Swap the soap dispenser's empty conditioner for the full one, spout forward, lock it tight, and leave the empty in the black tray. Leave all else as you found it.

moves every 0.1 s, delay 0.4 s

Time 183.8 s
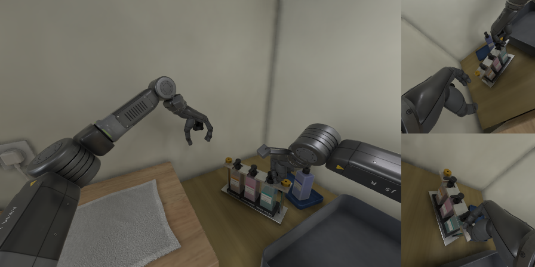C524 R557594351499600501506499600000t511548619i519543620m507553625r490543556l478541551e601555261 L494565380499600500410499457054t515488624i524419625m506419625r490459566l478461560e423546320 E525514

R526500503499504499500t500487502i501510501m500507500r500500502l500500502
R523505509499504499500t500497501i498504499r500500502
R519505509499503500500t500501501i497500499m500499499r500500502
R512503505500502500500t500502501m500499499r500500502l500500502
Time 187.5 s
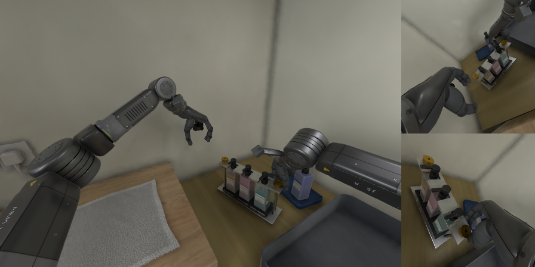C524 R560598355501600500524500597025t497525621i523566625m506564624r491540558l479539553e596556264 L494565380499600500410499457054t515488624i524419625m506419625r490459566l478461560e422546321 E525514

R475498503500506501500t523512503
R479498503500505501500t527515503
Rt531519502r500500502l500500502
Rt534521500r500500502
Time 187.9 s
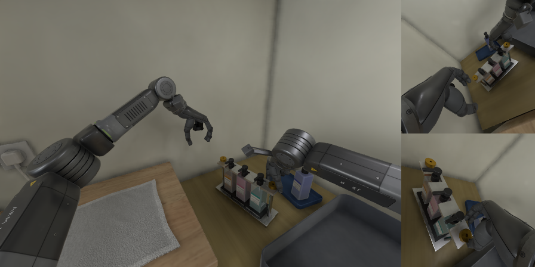C524 R555598355501600500529500596037t494515621i523567625m506567624r490542558l478541553e593555267 L494565380499600500410499457054t515488624i524419625m506419625r490459566l478461560e422546321 E525514

Rt536523499r500500502
R498499501500500500500t536525497r500500502l501500502
Rt535528496r500500502
Rt530529494
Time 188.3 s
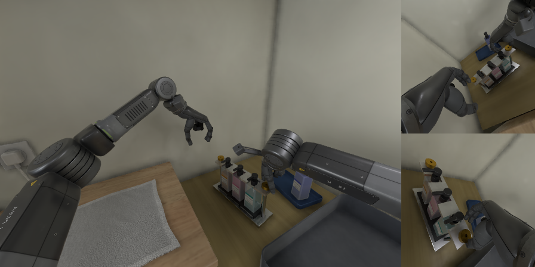C524 R551598355500600500535500594040t497514623i523569626m506569625r490541563l478539557e590555269 L494565380499600500410499457054t515488624i524419625m506419625r490459566l478461560e423546321 E525514

R491500504t527530492
Rt527531491
R489500507t527532490
R486500510t527532490
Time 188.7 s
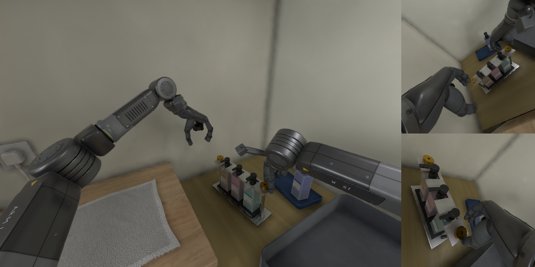C524 R552598354501600499534500594039t509516625i523569626m506569625r490541565l479539559e591554268 L494565380499600500410499457054t515488624i524419625m506419625r490459566l478461560e423547321 E525514

R483500513t526532489
R483499514t523530489
R483499513
R484498513t518524491
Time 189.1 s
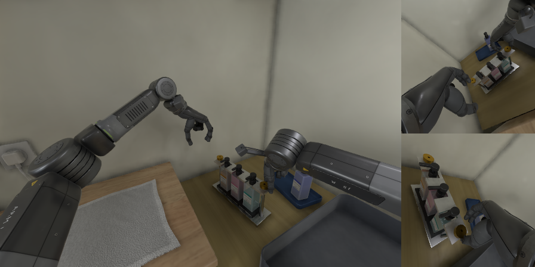C524 R552598354501600499534501594036t511519625i523569626m506569625r490541566l479539559e590555269 L494565380499600500410499457054t515488624i524419625m506419625r490459566l478461560e423547322 E525514

R485497512t514517492
R486497511t512513494
R486497511t511510495
R485497511t510508496
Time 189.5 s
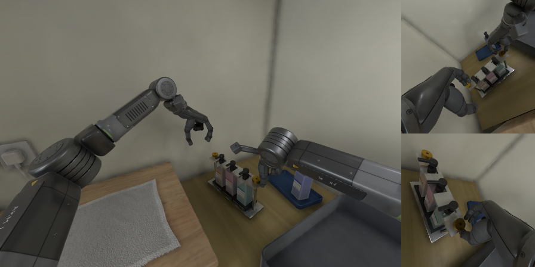C524 R549598358501600499534501594022t522532623i523569626m506569625r490541566l479539559e586555271 L494565380499600500410499457054t515488624i524419625m506419625r490459566l478461560e423546321 E525514

R485497511t509506497
R485497511t508506498
R486498509t508506498
Rt509507498
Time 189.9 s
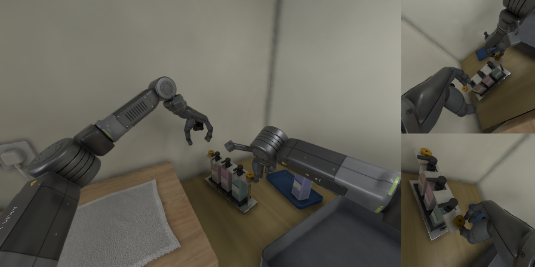C524 R545598362501600499535501594021t524534622i523569626m506570625r490541566l479539559e579555273 L494565380499600500410499457054t515488624i524419625m506419625r490459566l478461560e423546321 E525514

Rt510507498
Rt510506498
hold
Rt510505499
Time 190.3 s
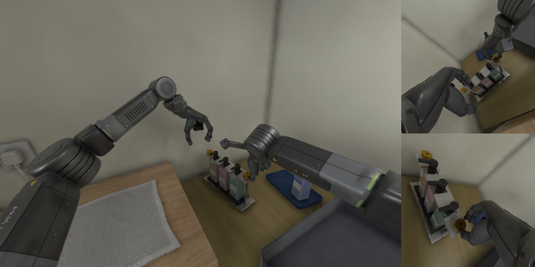C524 R543598365501600499535500594026t517528624i523569626m506570625r490541566l479539559e575555275 L494565380499600500410499457054t515488624i524419625m506419625r490459566l478461560e423546321 E525514

Rt510504499
hold
Rt509503499
hold
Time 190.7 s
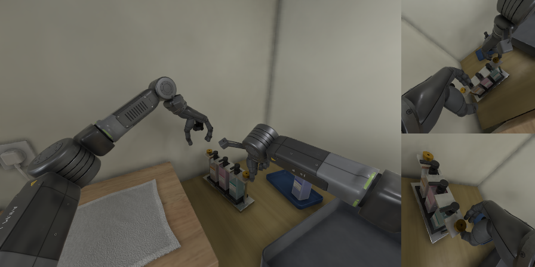C524 R542598365501600499535500594027t517528624i523569626m506569625r490541566l479539559e575555275 L494565380499600500410499457054t515488624i524419625m506419625r490459566l478461560e423546321 E525514

Rt508502499
Rt507502500
Rt507501500
R499498498t506497500i500504500m500504500
R503498494t505490500i500509500m500509500
R506494490t504483500i500514500m500514500
